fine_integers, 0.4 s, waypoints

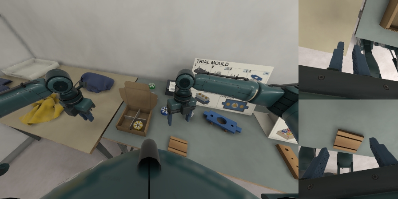R 368 -141 126, -21 -6 -98, 22 -97 1, 80. L 373 284 141, 0 0 -100, -24 -97 0, 18. Base. Head 0 46. Camera 110 0 536, 70 0 -72, 0 -100 0
36766,-14077,12615,30711,3441,-3409,8021,37284,28416,14124,31147,-3826,45,1816,0,0,0,-12,8007

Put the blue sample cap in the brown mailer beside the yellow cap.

52587,-10701,8347,30713,3442,-3347,8021,37309,28400,14115,31139,-3838,50,1816,0,1,1,-7,8001
